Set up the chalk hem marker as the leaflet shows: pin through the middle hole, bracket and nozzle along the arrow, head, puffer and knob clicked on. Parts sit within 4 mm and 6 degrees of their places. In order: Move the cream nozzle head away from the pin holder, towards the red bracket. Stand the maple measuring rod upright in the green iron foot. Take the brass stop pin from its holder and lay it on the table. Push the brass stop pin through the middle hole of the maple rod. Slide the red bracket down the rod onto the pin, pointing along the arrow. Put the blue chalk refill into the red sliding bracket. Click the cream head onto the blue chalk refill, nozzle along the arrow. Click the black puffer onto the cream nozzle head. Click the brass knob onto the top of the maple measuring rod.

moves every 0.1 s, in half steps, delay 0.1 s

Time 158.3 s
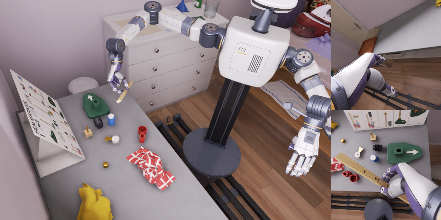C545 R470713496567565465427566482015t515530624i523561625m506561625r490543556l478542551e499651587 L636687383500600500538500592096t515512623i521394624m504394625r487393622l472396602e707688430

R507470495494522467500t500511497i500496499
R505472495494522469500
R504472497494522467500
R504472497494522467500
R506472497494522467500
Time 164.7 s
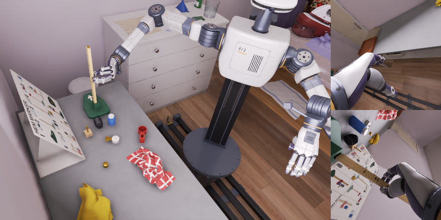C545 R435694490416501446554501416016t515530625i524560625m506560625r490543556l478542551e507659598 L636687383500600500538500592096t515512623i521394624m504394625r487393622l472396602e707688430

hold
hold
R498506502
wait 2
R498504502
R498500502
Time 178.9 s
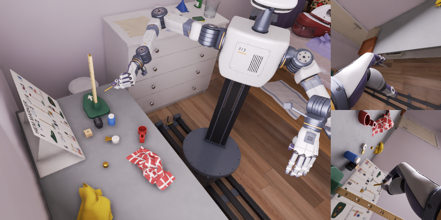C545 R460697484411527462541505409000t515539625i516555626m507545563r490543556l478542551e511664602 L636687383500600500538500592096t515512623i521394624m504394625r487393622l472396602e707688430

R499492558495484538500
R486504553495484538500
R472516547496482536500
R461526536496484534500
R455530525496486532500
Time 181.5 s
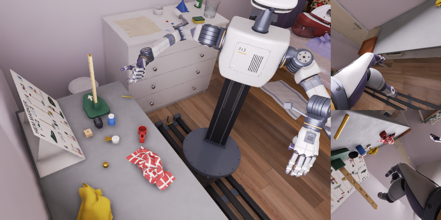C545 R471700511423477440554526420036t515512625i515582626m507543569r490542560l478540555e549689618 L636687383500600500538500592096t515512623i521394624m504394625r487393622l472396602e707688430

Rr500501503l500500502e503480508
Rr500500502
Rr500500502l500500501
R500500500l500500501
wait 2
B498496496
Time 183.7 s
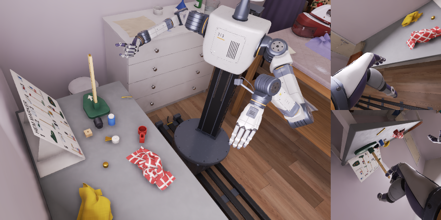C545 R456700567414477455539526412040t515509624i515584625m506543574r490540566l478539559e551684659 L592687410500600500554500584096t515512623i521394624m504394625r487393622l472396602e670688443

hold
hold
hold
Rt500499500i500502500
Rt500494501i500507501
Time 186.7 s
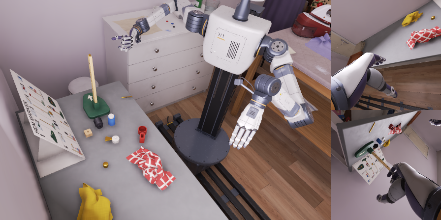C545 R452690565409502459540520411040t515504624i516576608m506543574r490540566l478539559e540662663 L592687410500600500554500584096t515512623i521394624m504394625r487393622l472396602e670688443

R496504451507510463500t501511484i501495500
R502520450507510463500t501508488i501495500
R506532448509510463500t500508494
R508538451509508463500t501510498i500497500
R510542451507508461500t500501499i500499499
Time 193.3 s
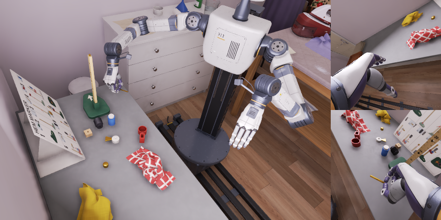C545 R460730512536593501458517411000t518536606i520552608m506544564r490542557l478541552e484682610 L592687410500600500554500584096t515512623i521394624m504394625r487393622l472396602e670688443

R491482493506534481500
R491482493508534483500
R491482493508534483500
R493484493508532481500
R491482493506534481500
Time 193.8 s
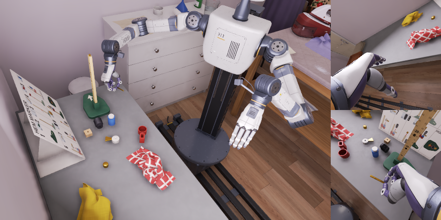C545 R459725510550586494437531429000t518536606i520552608m506544564r490542557l478541552e483683607 L592687410500600500554500584096t515512623i521394624m504394625r487393622l472396602e670688443

R491482493506534483500
R491482493506534483500
R493482493508534481500
R493482493508534481500
R493482493506534481500
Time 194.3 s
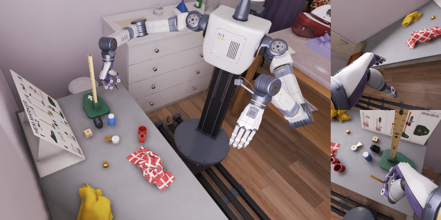C545 R457720508561577482426547453000t518536606i520552608m506544564r490542557l478541552e482683604 L592687410500600500554500584096t515512623i521394624m504394625r487393622l472396602e670688443

R493482495506534481500
R493480495506534481500
R493482495508534483500
R493482493508534483500
R493484493508534481500
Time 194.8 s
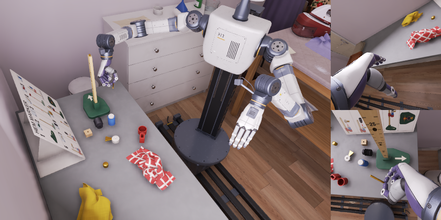C545 R455715506565569467424562480000t518537606i520552608m506544564r490542557l478541552e481683601 L592687410500600500554500584096t515512623i521394624m504394625r487393622l472396602e670688443

R495484495506534481500
R495482495506534481500
R495480495506534481500
R495482493506532481500
R495484493508534483500
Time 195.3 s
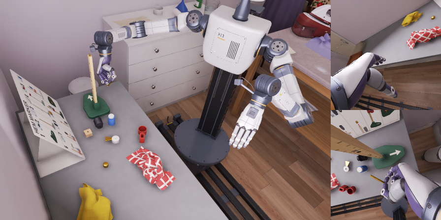C545 R454710504564560452433574504000t518537606i520552608m506544564r490542557l478541552e480682597 L592687410500600500554500584096t515512623i521394624m504394625r487393622l472396602e670688443

R495482493508534483500
R495482495506534481500
R495480495506534481500
R495482495506532481500
R495482493506532483500
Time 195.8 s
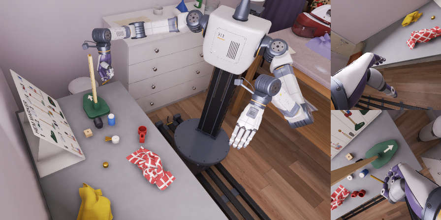C545 R452705502555553436453583529000t518537606i520552608m506544564r490542557l478541552e480682594 L592687410500600500554500584096t515512623i521394624m504394625r487393622l472396602e670688443

R495484491506530485500
R493486491506524487500
R489490491503516490500
R485496490503510494500
R487500490
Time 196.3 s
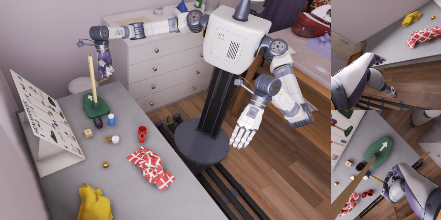C545 R449701499546550427471586541000t518537606i520552608m506544564r490542557l478541552e479682590 L592687410500600500554500584096t515512623i521394624m504394625r487393622l472396602e670688443

R491500493
R492500497
hold
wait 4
R500500500500500498500
R498500500502500496500
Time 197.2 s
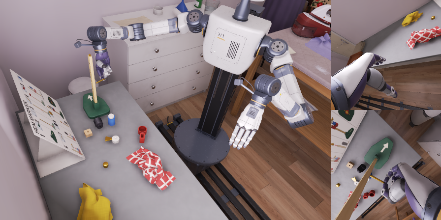C545 R447701498546550427472586542000t518537606i520552608m506544564r490542557l478541552e478681587 L592687410500600500554500584096t515512623i521394624m504394625r487393622l472396602e670688443

R498500500505500495500
R496500502505498495500
R494500499
R492500497
R493500495
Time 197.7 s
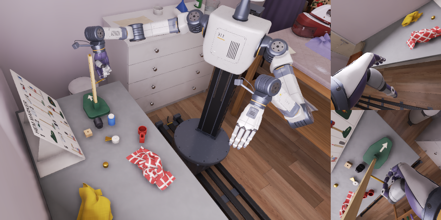C545 R447701498548551428475586544000t518537606i520552608m506544564r490542557l478541552e478681584 L592687410500600500554500584096t515512623i521394624m504394625r487393622l472396602e670688443

R493500495
hold
hold
Rt500503499i500496497r500501500
hold
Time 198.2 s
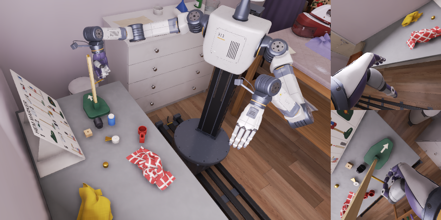C545 R445701498548551429474586544000t518537606i520552608m506544564r490542557l478541552e478681583 L592687410500600500554500584096t515512623i521394624m504394625r487393622l472396602e670688443

hold
R504500500
R508500503
R509500505
R507498505
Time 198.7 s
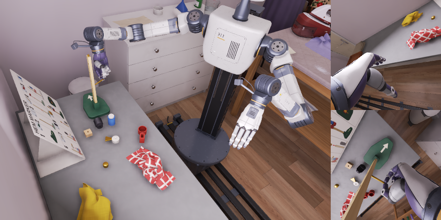C545 R446702498548551429474586544000t517536606i519552608m506544564r490542557l478541552e478681583 L592687410500600500554500584096t515512623i521394624m504394625r487393622l472396602e670688443

R503498504
R502500502500500498500
hold
hold
hold
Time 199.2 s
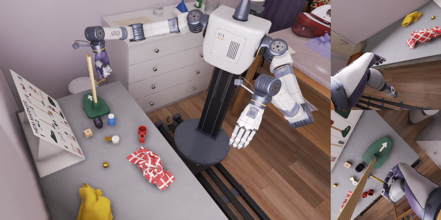C545 R447701498549550429475586544000t517536606i519552608m506544564r490542557l478541552e478681584 L592687410500600500554500584096t515512623i521394624m504394625r487393622l472396602e670688443

R500500500500504504500
R502498500497508506500e500496520
R502498500495514509500
R504496500493516511500
R504498500493514511500
R502498500495510507500
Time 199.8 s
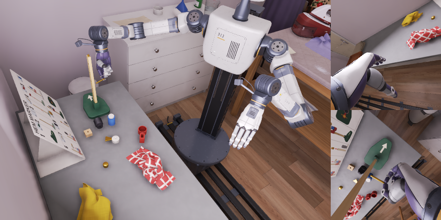C545 R447701498539551423474586543000t517536606i519552608m506544564r490542557l478541552e479681590 L592687410500600500554500584096t515512623i521394624m504394625r487393622l472396602e670688443

R498500498
R496500498
R496500498500500500500
hold
hold
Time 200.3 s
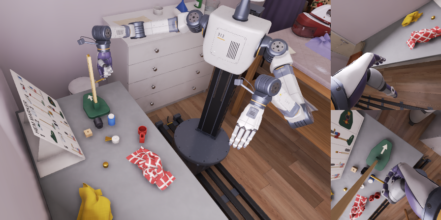C545 R447701498534550420473586543000t517536606i519552608m506544564r490542557l478541552e479681592 L592687410500600500554500584096t515512623i521394624m504394625r487393622l472396602e670688443

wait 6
R498498500
R496498498
R495500495
R493500495
R491500495
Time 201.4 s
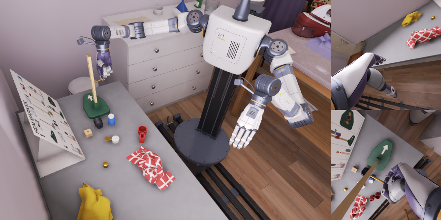C545 R446701497534550421473586543000t517536606i519552608m506544564r490542557l478541552e479681591 L592687410500600500554500584096t515512623i521394624m504394625r487393622l472396602e670688443

R492500497
R494500497
hold
hold
hold
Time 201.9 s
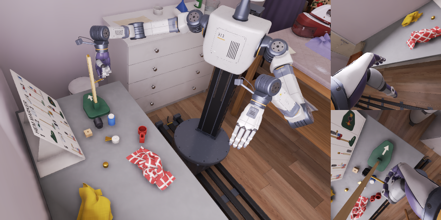C545 R445701497534550420473586543000t517536606i519552608m506544564r490542557l478541552e479681590 L592687410500600500554500584096t515512623i521394624m504394625r487393622l472396602e670688443

hold
R502500500
R504500502
R507500505
R509500507
R509500507
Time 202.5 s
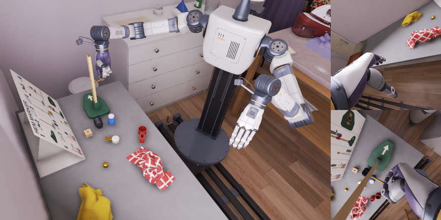C545 R445701497534550420473586543000t517536606i519552608m506544564r490542557l478541552e479681590 L592687410500600500554500584096t515512623i521394624m504394625r487393622l472396602e670688443

hold
R504500500
hold
hold
hold
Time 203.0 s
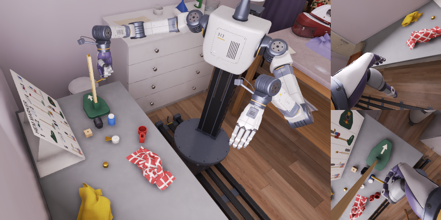C545 R447701498534550420473586543000t517536606i519552608m506544564r490542557l478541552e479681592 L592687410500600500554500584096t515512623i521394624m504394625r487393622l472396602e670688443

hold
hold
R498500502
R496500502
R494498501
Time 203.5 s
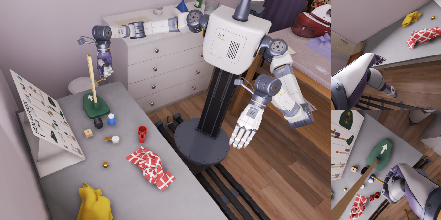C545 R447701498534550421473586543000t517536606i519552607m506544564r490542557l478541552e479681592 L592687410500600500554500584096t515512623i521394624m504394625r487393622l472396602e670688443

R492498497
R493500495
R493502495
R493500495
hold
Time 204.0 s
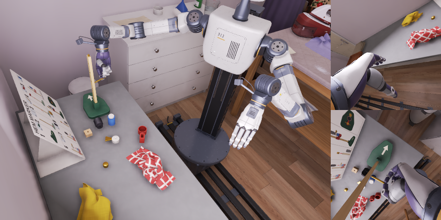C545 R445701497534550421473586543000t517536606i519552607m506544564r490542557l478541552e479681591 L592687410500600500554500584096t515512623i521394624m504394625r487393622l472396602e670688443

R498500500
hold
hold
hold
R496500498
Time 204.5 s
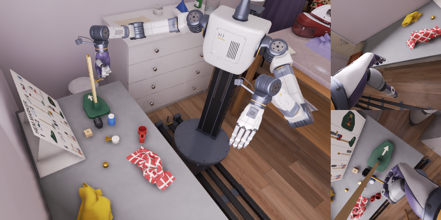C545 R444700497534550420473586543000t517536606i519552607m506544564r490542557l478541552e479681590 L592687410500600500554500584096t515512623i521394624m504394625r487393622l472396602e670688443

R495500495
R489502491500502502500
R483502488
R482502486498500502500
R480500485498500502500
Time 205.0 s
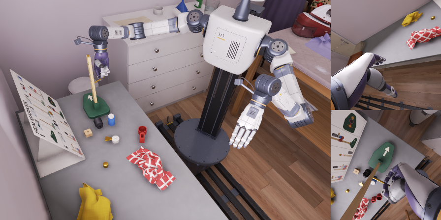C545 R442701496533551420472586543000t517536606i519552608m506544564r490542557l478541552e478681588 L592687410500600500554500584096t515512623i521394624m504394625r487393622l472396602e670688443

R479502487
R481500488500500502500
R487502488498500502500
R491502491
hold
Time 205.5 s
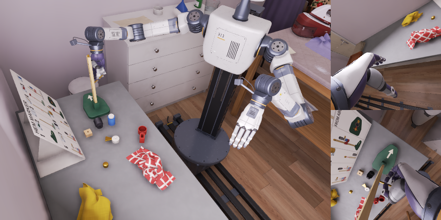C545 R438701493532550420471586542000t517536606i519552608m506544564r490542557l478541552e478681584 L592687410500600500554500584096t515512623i521394624m504394625r487393622l472396602e670688443

hold
Rt502504498i501496498
hold
hold
L491500505
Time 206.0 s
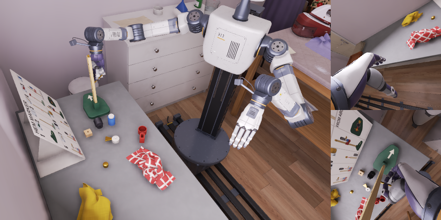C545 R437701493532550419471586541000t518536606i519552608m506544564r490542557l478541552e478681583 L592687410500600500554500584096t515512623i521394624m504394625r487393622l472396602e670688443

L478500511502502502500
L457500523503502504500
L440500533505502507500
R498500500 L422500543505504507500
L412500548505506507500
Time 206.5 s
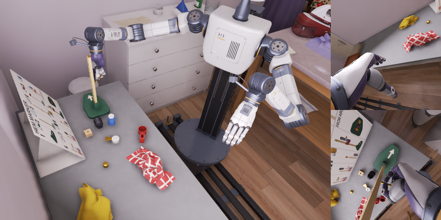C545 R438701492532550419471586541000t518536606i519552608m506544564r490542557l478541552e478681583 L586687414498600502555500584096t515512623i521394624m504394625r487393622l472396602e664689443

L407498549507506509500
L409498549507504509500
L411498550507504509500
L409500551507504509500
L409500551505506509500
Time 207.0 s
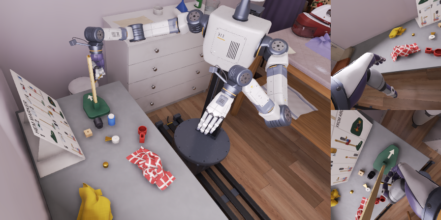C545 R437701493532550419471586541000t518536606i519552608m506544564r490542557l478541552e478681583 L560686428490599508559499581096t515512623i521394624m504394625r487393622l472396602e644691443

L409500549505506509500
L409500549507504509500
L409498551507504509500e440484513
L409498551507506509500e456462499
L409500549507506511500e465448492
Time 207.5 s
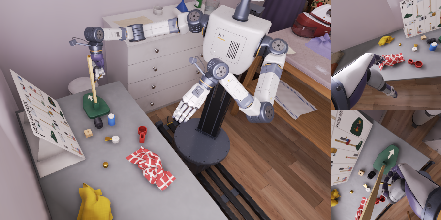C545 R437701493532550419471586541000t518536606i519552608m506544564r490542557l478541552e478681583 L536686441484598515563499578096t515512623i521394624m504394625r487393622l472396602e625690447

L412500548507504511500e460454499
L414500548505504509500e446472516
L420500547505504509500e443488525
L429500540505504509500
L448500528
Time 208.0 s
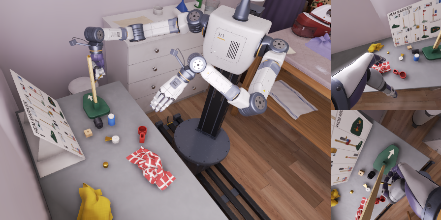C545 R437701492532550419471586541000t518536606i519552608m506544564r490542557l478541552e478681583 L515686453478596520566499575096t515512623i521394624m504394625r487393622l472396602e613681449

L470500516502502504500
L487500506502500502500
hold
hold
hold
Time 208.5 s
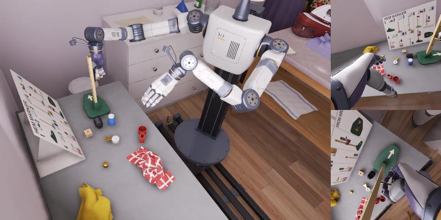C545 R437701493532550419471586541000t518536606i519552608m506544564r490542557l478541552e478681583 L505686458475594523567500574096t515512623i521394624m504394625r487393622l472396602e607680453

hold
R502500500 L500500500
R506500503500502500500
R507500505500504502500
R507500505498508502500
R506502503494514501500
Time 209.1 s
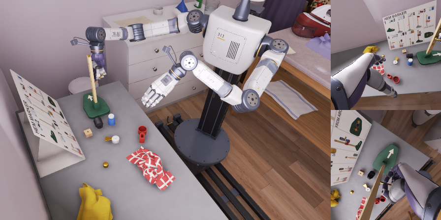C545 R438701493530550419471586542000t518536606i519552608m506544564r490542557l478541552e478681585 L506686458475594523567500574096t515512623i521394624m504394625r487393622l472396602e607680453

R506502501490518503500
R504502500490518503500
R504502500492518503500
R504502498492520503500
R504502498490520503500
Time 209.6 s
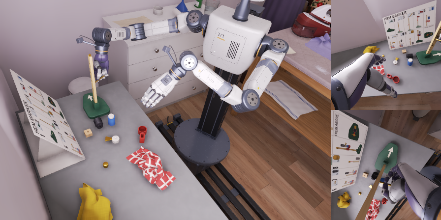C545 R439701493517544412475588539000t518536606i519552608m506544564r490542557l478541552e480683591 L506686458475594523567500574096t515512623i521394624m504394625r487393622l472396602e607680453

R502500498489520505500
R504502498489520505500
R504502498490520503500
R504502498490520503500
R502502498492518503500
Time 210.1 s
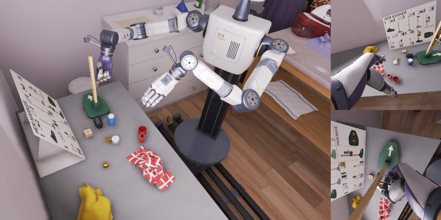C545 R439701492499536407479591535000t518536606i519552608m506544564r490542557l478541552e481685598 L506686458475594523567500574096t515512623i521394624m504394625r487393622l472396602e607680453

R502502498492518503500e504500515
R502500498492516503500
R502500498494512501500
hold
R500500498
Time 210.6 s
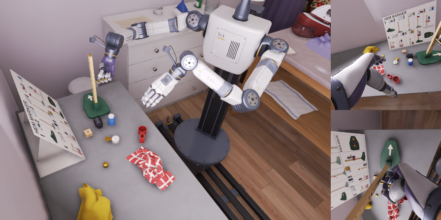C545 R439701492484529406482593532000t518536606i519552608m506544564r490542557l478541552e483686601 L506686458475594523567500574096t515512623i521394624m504394625r487393622l472396602e607680453

Rt499504498
hold
hold
hold
hold
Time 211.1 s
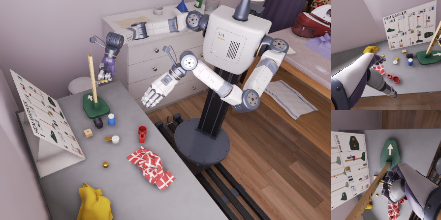C545 R439701492484529406482593531000t517536606i519552608m506544564r490542557l478541552e483686601 L506686458475594523567500574096t515512623i521394624m504394625r487393622l472396602e607680453

R502500502
hold
R500500504500498500500
R497500506
R497502506500496500500
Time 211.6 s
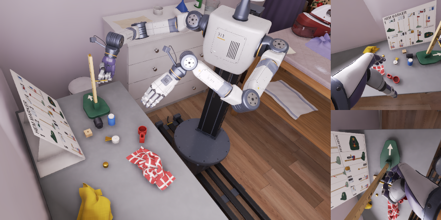C545 R439701492484529405482593531000t517536606i519552608m506544564r490542557l478541552e483686601 L506686458475594523567500574096t515512623i521394624m504394625r487393622l472396602e607680453

R498502504
hold
hold
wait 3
R500500502498496498500
R500500502495494495500
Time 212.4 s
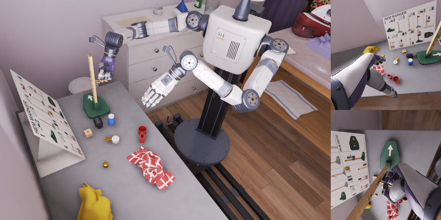C545 R439701493486529405481593531000t517536606i519552608m506544564r490542557l478541552e483685602 L506686458475594523567500574096t515512623i521394624m504394625r487393622l472396602e607680453

R500500500491492491500
R500500500487492490500
R498500500487490488500
R498500500487488488500
R500500500485488488500
